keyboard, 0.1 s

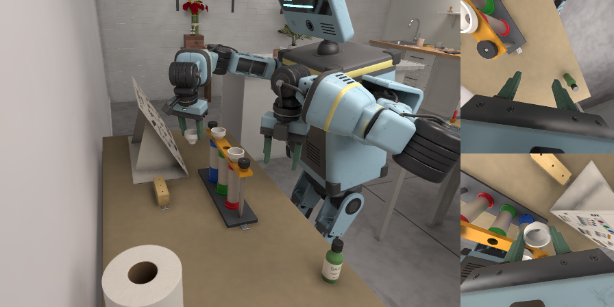R -108 405 950, 8 97 21, -92 -1 40, 48. L 146 371 708, 0 100 0, 91 0 -42, 63. Base. Camera 1513, 2 45 89, 100 -4 0

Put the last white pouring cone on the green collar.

R> d20 r8 s5 e2 x3
